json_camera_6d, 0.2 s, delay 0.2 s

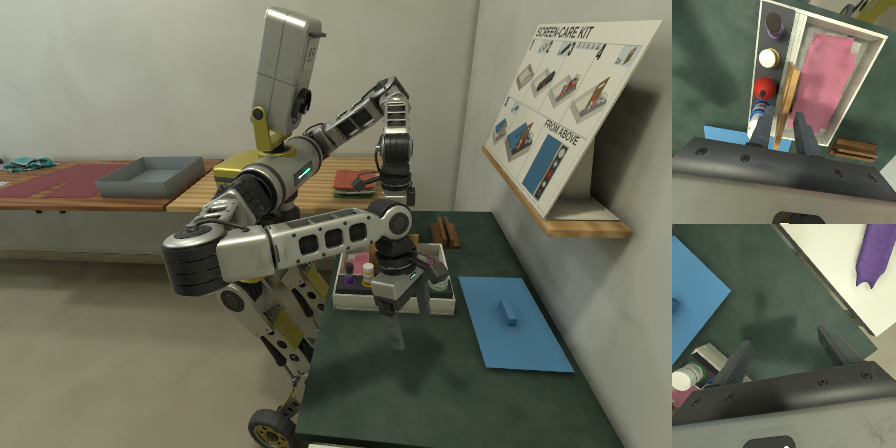R 137 182 617, 25 91 32, -64 41 -65, 90. L 140 20 827, 5 87 48, 14 -49 86, 28. Base. Camera 619, -6 -87 -49
{"right": {"position": [0.137, 0.182, 0.617], "rotation": [0.729, 0.040, -0.683, -0.636, 0.409, -0.655], "gripper": 0.090}, "left": {"position": [0.140, 0.020, 0.827], "rotation": [-0.989, -0.019, 0.146, 0.136, -0.487, 0.862], "gripper": 0.028}, "base": [0.000, 0.000, 0.000]}

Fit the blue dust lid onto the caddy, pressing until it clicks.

{"right": {"position": [0.137, 0.182, 0.617], "rotation": [0.729, 0.040, -0.683, -0.636, 0.409, -0.655], "gripper": 0.090}, "left": {"position": [0.157, -0.019, 0.854], "rotation": [-0.987, -0.063, 0.149, 0.160, -0.488, 0.858], "gripper": 0.028}, "base": [0.000, 0.000, 0.000]}
